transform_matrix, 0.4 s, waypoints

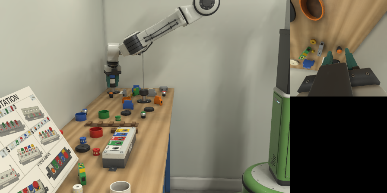R 859 -367 96, 11 -21 -97, 87 50 -1, 42. Base. Camera 435 1451 459, 12 -97 -23, -99 -12 -3
matrix: -0.488 0.866 0.113 0.859 0.841 0.501 -0.205 -0.367 -0.234 -0.005 -0.972 0.096; gripper: 0.042
base: 0.000 0.000 0.000

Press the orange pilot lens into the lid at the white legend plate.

matrix: -0.484 0.867 0.118 0.870 0.841 0.498 -0.210 -0.395 -0.241 -0.002 -0.971 0.084
